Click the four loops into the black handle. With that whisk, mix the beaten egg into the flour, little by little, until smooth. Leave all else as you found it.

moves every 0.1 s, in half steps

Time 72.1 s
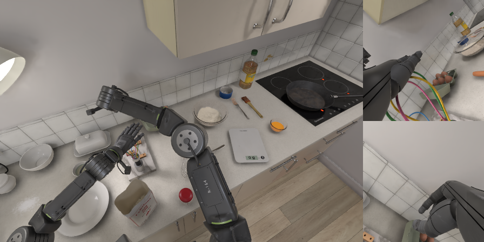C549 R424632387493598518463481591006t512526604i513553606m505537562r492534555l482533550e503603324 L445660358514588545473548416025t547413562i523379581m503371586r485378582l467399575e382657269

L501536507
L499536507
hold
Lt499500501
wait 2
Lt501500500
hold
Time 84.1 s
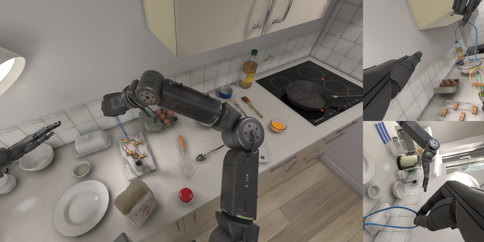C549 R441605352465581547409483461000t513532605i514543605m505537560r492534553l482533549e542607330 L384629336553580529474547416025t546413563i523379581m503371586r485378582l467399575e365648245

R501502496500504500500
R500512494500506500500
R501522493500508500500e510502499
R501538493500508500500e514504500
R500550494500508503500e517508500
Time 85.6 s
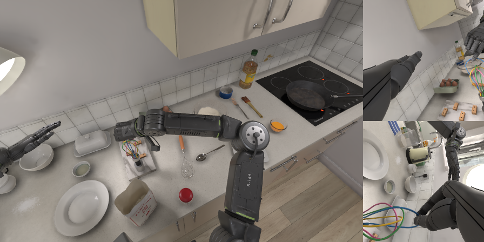C549 R441637351468581550407483468000t513532605i514543606m505537560r492534553l482533549e549615332 L384629336553580529474547416025t546413563i523379581m503371586r485378582l467399575e365648245

hold
hold
hold
R500500497
hold
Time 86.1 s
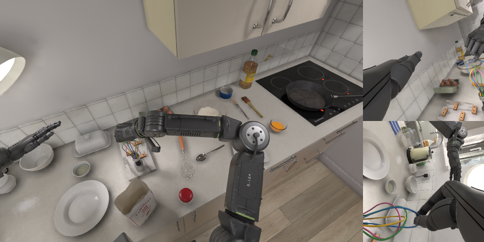C549 R441638351468581550407483468000t513532605i514543606m505537560r492534553l482533549e550616332 L384629336553580529474547416025t546413563i523379581m503371586r485378582l467399575e365648245

hold
hold
R501500499
R501502499
R499504499500502500500
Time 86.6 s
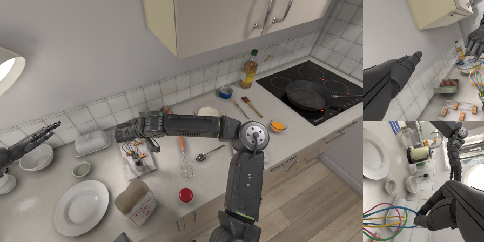C549 R441638351468581550407483468000t513532605i514543606m505537560r492534553l482533549e549616332 L384629336553580529474547416025t546413563i523379581m503371586r485378582l467399575e365648245

R499506499
R499508499
R499508499
R501508499500502500500
R501506499
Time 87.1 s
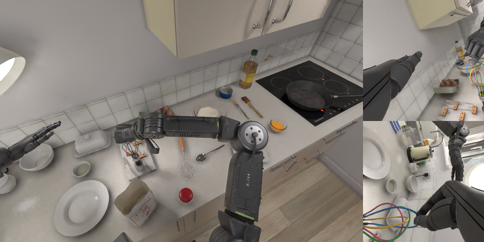C549 R440640351469581550406483469000t513532605i514543606m505537560r492534553l482533549e549616333 L384629336553580529474547416025t546413563i523379581m503371586r485378582l467399575e365648245

hold
R501502499
hold
hold
hold
Rt500504499i500499500
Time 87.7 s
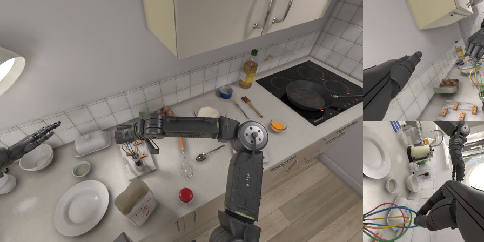C549 R440640351469581550406483469000t513532605i514543606m505537560r492534553l482533549e549616333 L384629336553580529474547416025t546413563i523379581m503371586r485378582l467399575e365648245

Rt500501500
Rt500499500i500501500
Rt500498500
Rt500498500i500502500
Rt500497500
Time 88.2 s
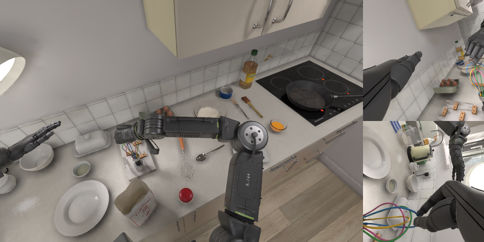C549 R440640351469581550406483469000t512531605i514545606m505537560r492534553l482533549e549616333 L384629336553580529474547416025t546413563i523379581m503371586r485378582l467399575e365648245

Rt500495500i499506500
Ri499507500m500500501r500500501l500500501
Rt500498499m500500502
Rr500500502
Ri500501500
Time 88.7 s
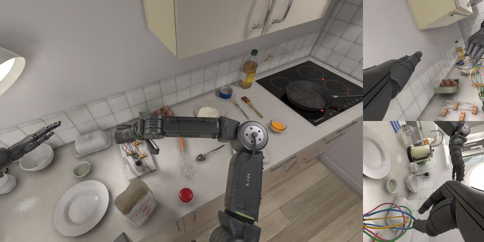C549 R440640351469581550406483469006t512526604i513552606m505537562r492534555l482533550e549616333 L384629336553580529474547416025t546413563i523379581m503371586r485378582l467399575e365648245

hold
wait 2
R503488497 L514502503500500503500
R503476497 L530506507501498504500
R508454497 L559516517501494510500
R514436497 L586522527504492516500
